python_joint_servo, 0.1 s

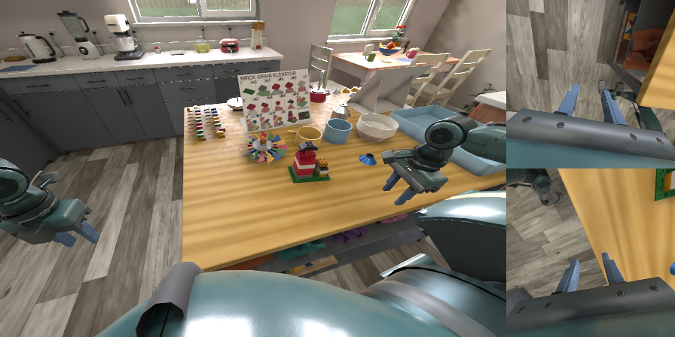R joints 77 110 -88 114 90 -79 -72, 260 -523 933, 0 1 -100, 97 -24 0, 41. L joints 105 62 -117 112 91 -76 38, 417 295 931, 0 1 -100, -17 -99 -1, 41. Torso joints 406. Base. Head -20 44. Camera 106 -28 1338, 68 -25 -69, -34 -94 0
right.servo_j([1.346, 1.918, -1.544, 1.991, 1.576, -1.371, -1.256])
right.gripper.move(0.041)
left.servo_j([1.840, 1.083, -2.040, 1.953, 1.596, -1.318, 0.670])
left.gripper.move(0.041)
torso.move(0.406)
base.move(0.000, 0.000, 0.000)
head.move(-0.349, 0.763)

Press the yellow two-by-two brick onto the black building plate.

right.servo_j([1.335, 1.952, -1.552, 2.010, 1.571, -1.358, -1.272])
